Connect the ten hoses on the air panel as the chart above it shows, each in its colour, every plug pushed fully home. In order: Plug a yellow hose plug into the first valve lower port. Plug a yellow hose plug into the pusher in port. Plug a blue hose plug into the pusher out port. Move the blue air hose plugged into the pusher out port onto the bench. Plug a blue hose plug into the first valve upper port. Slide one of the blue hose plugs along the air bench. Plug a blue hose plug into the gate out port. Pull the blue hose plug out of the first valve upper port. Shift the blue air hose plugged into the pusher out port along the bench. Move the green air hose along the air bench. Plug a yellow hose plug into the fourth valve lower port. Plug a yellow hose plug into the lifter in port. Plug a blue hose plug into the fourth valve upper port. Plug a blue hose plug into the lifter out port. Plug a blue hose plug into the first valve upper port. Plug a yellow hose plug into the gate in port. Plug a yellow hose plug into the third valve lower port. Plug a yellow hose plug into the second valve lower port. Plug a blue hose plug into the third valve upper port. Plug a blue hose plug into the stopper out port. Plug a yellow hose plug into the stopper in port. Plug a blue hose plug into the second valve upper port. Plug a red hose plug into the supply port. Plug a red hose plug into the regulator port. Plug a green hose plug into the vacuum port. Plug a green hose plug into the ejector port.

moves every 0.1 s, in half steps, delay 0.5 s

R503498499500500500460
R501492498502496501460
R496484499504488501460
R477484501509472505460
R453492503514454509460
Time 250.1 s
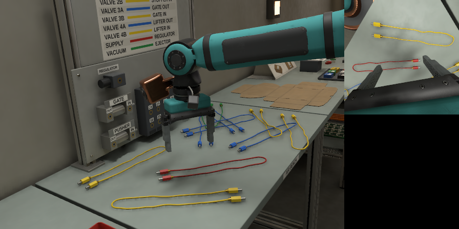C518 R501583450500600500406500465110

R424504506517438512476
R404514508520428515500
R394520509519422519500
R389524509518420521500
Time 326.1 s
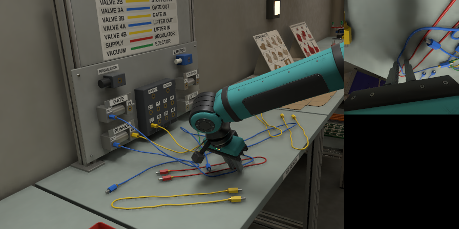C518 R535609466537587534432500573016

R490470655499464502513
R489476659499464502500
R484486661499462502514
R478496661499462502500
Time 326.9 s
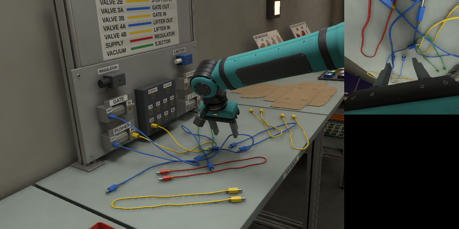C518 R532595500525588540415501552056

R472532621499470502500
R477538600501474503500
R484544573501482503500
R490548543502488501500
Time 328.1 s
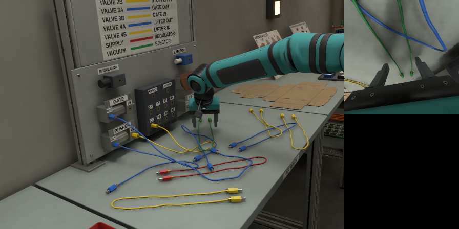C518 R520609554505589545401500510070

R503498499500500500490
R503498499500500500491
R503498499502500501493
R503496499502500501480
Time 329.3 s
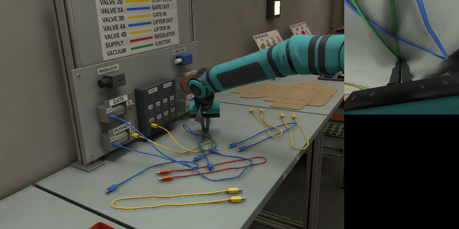C518 R520611554505589545401500510005

R521470545500510500500
R532468563500514500500
R545474578502518501500
R557484589502520501500
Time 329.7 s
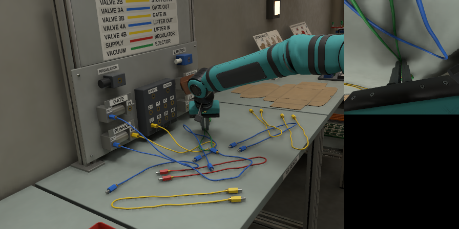C518 R520611554505589545401500510005

R564492593502520501500
R568494594500520500500
R567496596501520498500
R567496596501520498500
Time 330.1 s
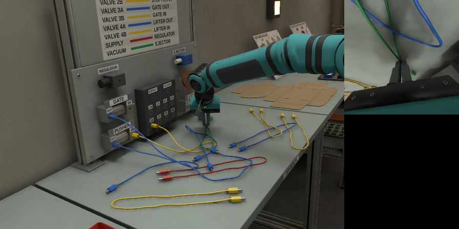C518 R522608560506589544401500514005

R564500591503520499500
R563504584502518501500
R556512573502514501500
R551518563500510500500
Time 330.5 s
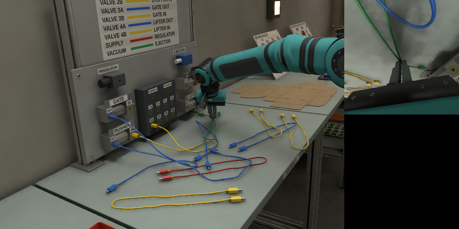C518 R532606575511589543403499526005

R540520549
R530520535501504498500
R519510519
R510504508
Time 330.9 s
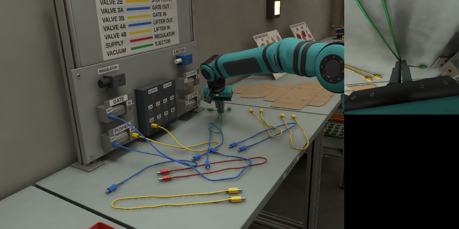C518 R542606591516589542407500536005

hold
hold
hold
hold
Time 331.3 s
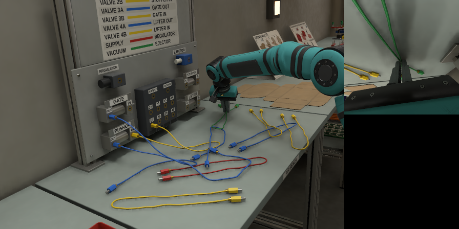C518 R550610600518589541409500541005

hold
R499498497
hold
hold
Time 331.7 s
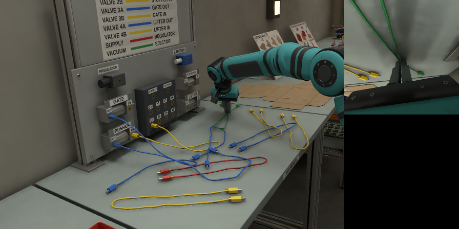C518 R551611601519589541409500541005

hold
hold
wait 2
R501496498500500500518
hold
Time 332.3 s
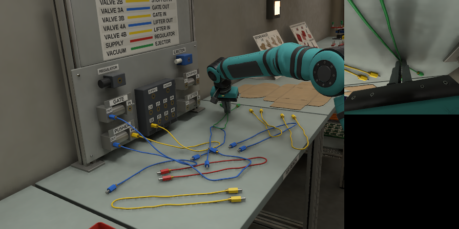C518 R550611601519589541409500541005

hold
hold
R501494498
R503480499501500503500
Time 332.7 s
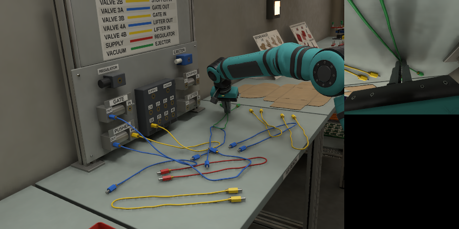C518 R550611601519589541409500541005

R507462498502496501500
R520436496507484498500
R545426492512470496500
R585434486520454496500
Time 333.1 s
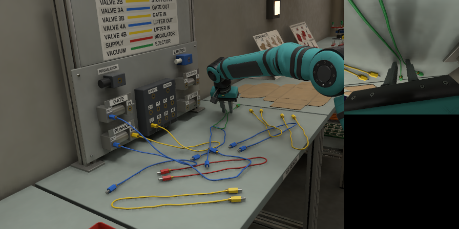C518 R550611601519589541409500541023

R616456482523446495500
R627478481524444498500
R607496483522450499500
R570512487517464499500
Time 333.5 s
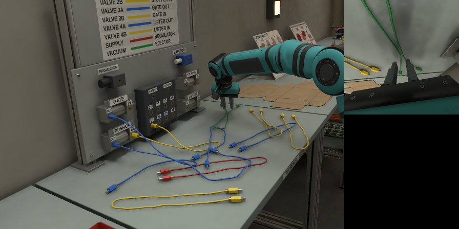C518 R553603601516588545406500534023

R534520492511476499500
hold
hold
hold
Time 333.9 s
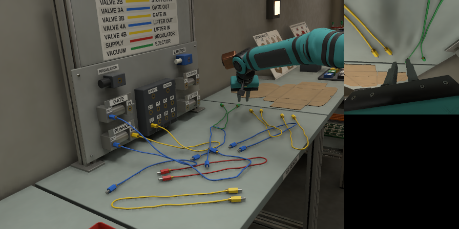C518 R569598599504582557400500508023

hold
hold
R501498498
hold
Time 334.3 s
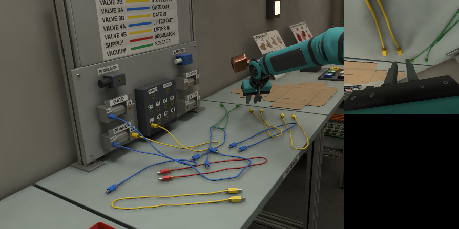C518 R576601598496578562400500493023

hold
R501510498
R501522498502500501500
R501538498
R501544498
R501540498
R501534498500502500500
R501518498
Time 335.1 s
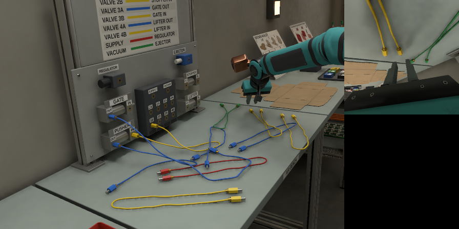C518 R576601598496578562400500493023

R501508498500500500477
hold
R501498498500500500500
hold
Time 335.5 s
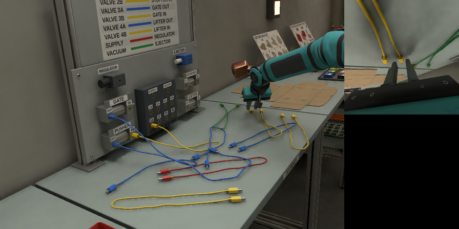C518 R576608598495578563400499493023

R499496497
R499484497
R499468497500498500500
R501434498500494500500
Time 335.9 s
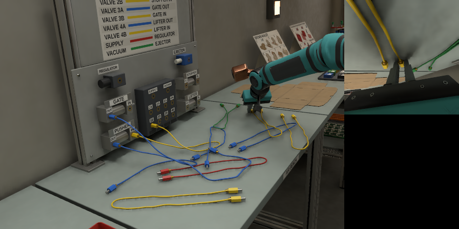C518 R576611598496578563400499494014

R496404494500488500500
R474382483502480501500
R447378463502472501500
R417388445502466501500
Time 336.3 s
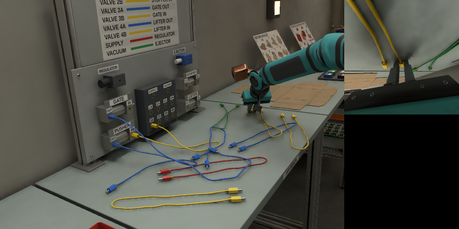C518 R576610598496578563400500494014

R398402434500464500500
R388416426500464500500
R381430422499464502500
R377446419499464502500
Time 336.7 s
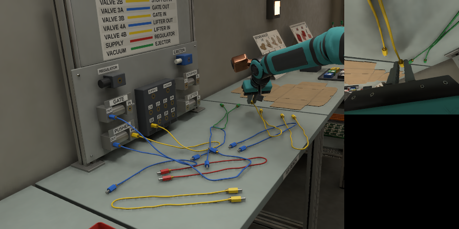C518 R575598597493578563401500489014

R374466416499462502500
R370494414499462502500
R370518414499462502500
R374540416499464502500
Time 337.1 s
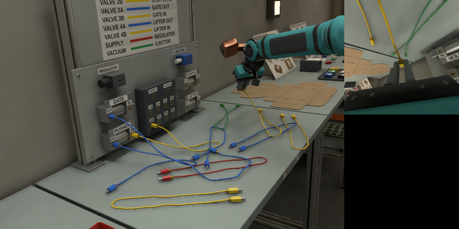C518 R560581587481577560405500470014

R376554418500464500500
R377562419498464499500
R381566422497466501500
R390568432497468501500
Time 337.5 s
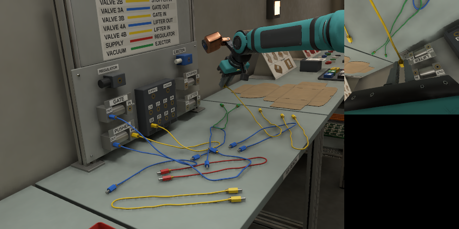C518 R539574574469577555413500450014

R406568447499470502500
R432560469499476502500
R460548489499484502500
R481528500
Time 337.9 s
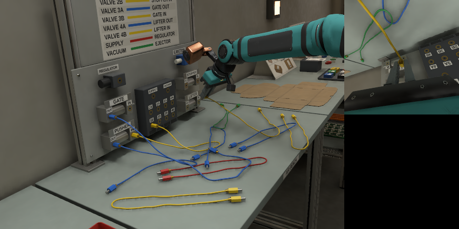C518 R518582560458577548425501434014

R496512501
R500502500500498500500
R503498499
hold
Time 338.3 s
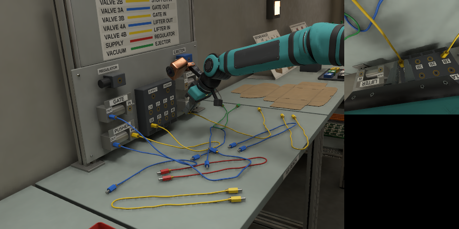C518 R502593551451577540438500422014

hold
hold
hold
R494496511
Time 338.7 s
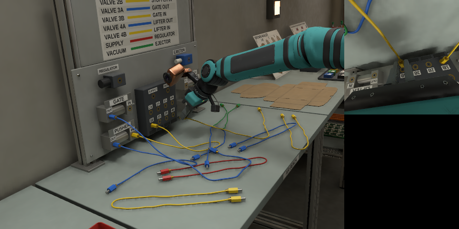C518 R499597551449577538441500420014

R486494523499500497500
R478494528
R476496528
R478494520
R480496516
R483496513
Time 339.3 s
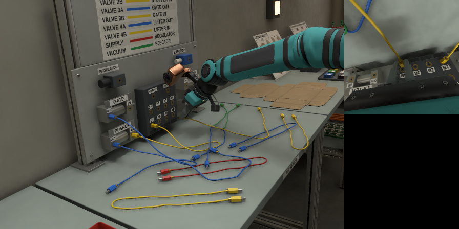C518 R499596551449577537441500419014

R485498512
R485498512
R485498512
R488498511
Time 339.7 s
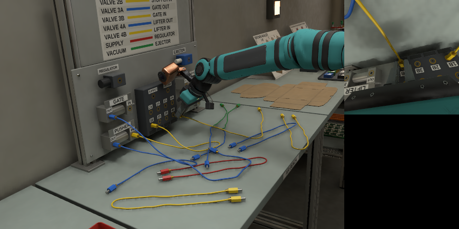C518 R494596556450578537441500419014

hold
R497498503
R499498502
hold
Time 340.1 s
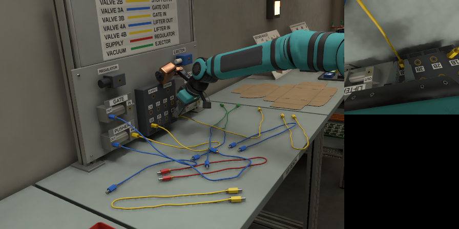C518 R492596558450579536441500419014

hold
R499498502501502503514
R497498501501502503509
hold
R503496497502500501500
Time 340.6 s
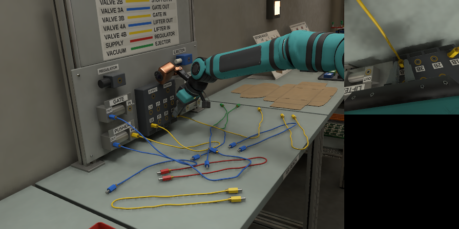C518 R492596558450579536441500419014

R506492496
R511484493
R517472493500502500500
R543458498502510501500
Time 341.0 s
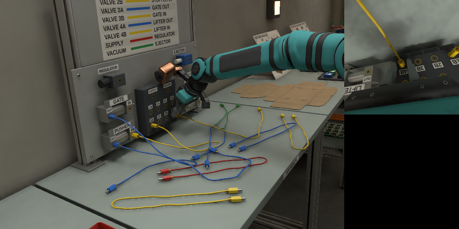C518 R492596558450579536441500419024

R573452510501520503500
R607466532503530503500
R630486552503538503500
R642504567503542503500
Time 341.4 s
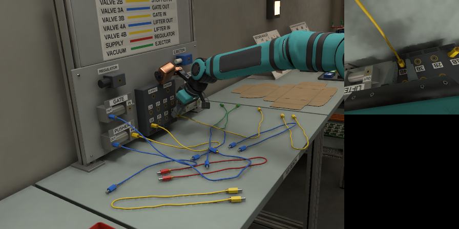C518 R492595558450578537441500419023

R649510573504544501500
R650510574504544501500
R650512574504544501500
R649510573504544501500
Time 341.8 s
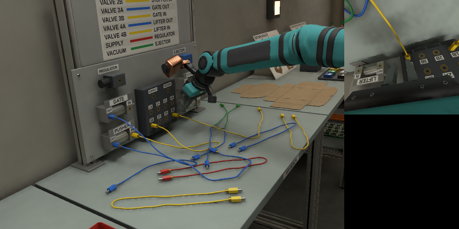C518 R502589559453577542434500425023

R650512574504544501500
R650510574504544499500
R650510574504544499500
R650510574504544499500
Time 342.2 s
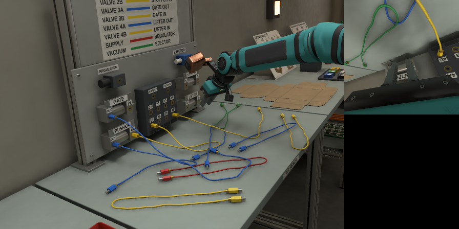C518 R525591571463576553418500443023

R647512572504544499500
R640514568504544499500
R626520559505540497500
R590526541505532497500
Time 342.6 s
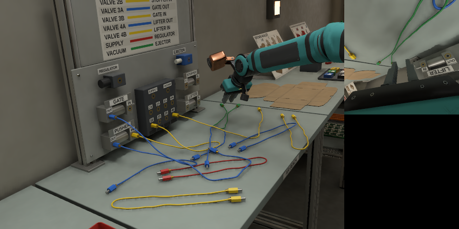C518 R549593583476575562406499465023

R551530523503522497500
R520524509
hold
R501502498500502500500
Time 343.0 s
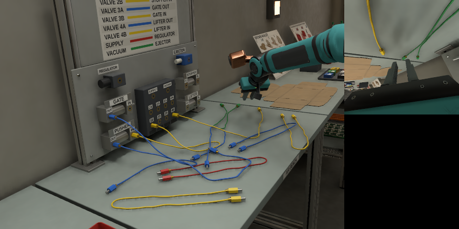C518 R574595596492573567401499489023

hold
hold
hold
hold
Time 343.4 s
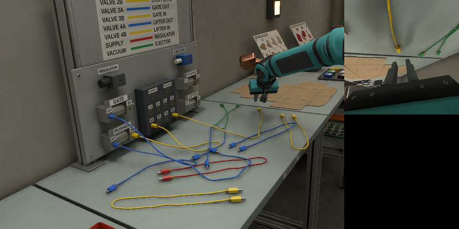C518 R585600601502572569400500504023

R501510496
R501522496
R502538494498502499500
R501542496
R501540496
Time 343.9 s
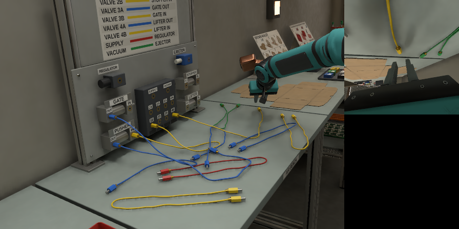C518 R585601601503572569400500505023

R501532496
R501520498
R501508498500500500477
hold
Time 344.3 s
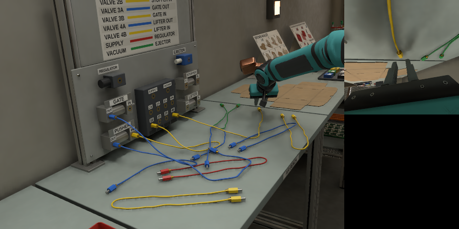C518 R586605601504573569400500505023

hold
hold
R499496497
R499484497
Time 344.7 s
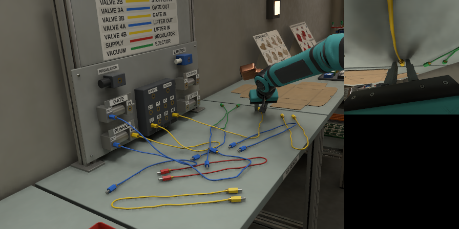C518 R586610601504573568400500506021

R499468497
R498436499
R492408497500494500500
R461392489500478500500
R424392481502460501500
R388412475502442501500
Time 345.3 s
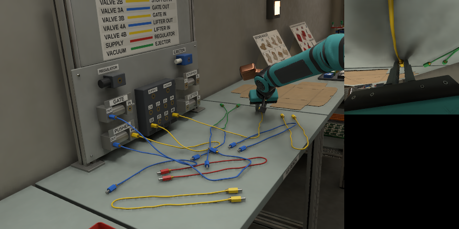C518 R586610601504573568400500506014

R367434470502432501500
R355462468500424500500
R350488464499422502500
R350516464499422502500
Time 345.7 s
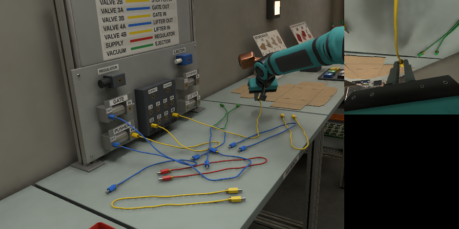C518 R583596600500573568400500499014

R353534466499424504500
R364546471499432502500
R381548477499442502500
R413542490499460502500
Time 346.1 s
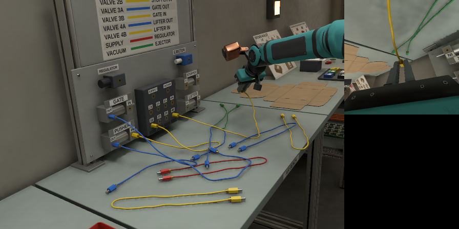C518 R561586595475573564407502462014

R444534498
R473522504499490502500
hold
hold
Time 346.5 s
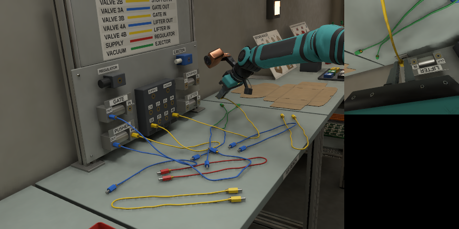C518 R535592590450573546433501426014

hold
hold
hold
hold
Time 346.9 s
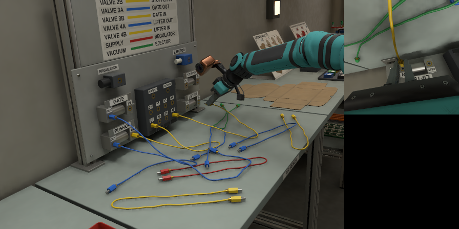C518 R528597590445573541441500419014

R492494510
R485492520500502500500
R476492528
R475496525
R477494520
R480496515
R483496513
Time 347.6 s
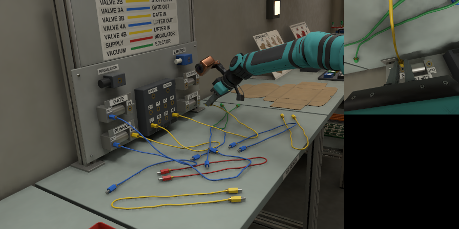C518 R528597590445573541441500419014

R484498511
R484498511
R486498510
R487498508501500503500
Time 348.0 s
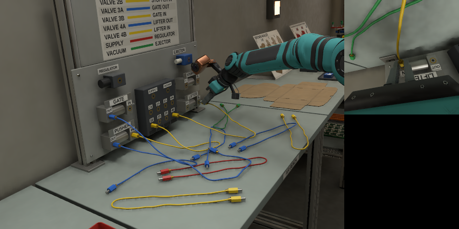C518 R524596595445573541440500420014

hold
R497498503
R500498500
hold
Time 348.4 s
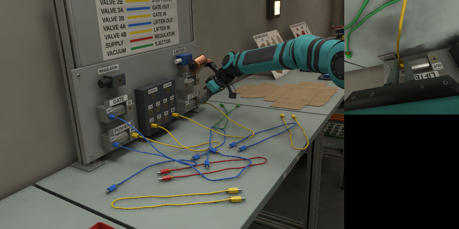C518 R521596596446574540441500420014

hold
hold
R498498499501500503515
R498498499499500502509
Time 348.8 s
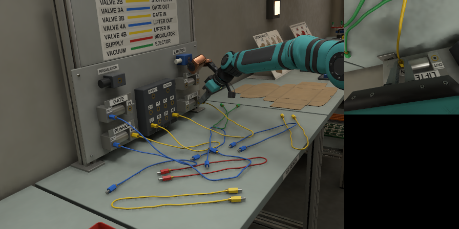C518 R521596597446574540441500419014

hold
R503496499500500500500
R506490496
R509478492
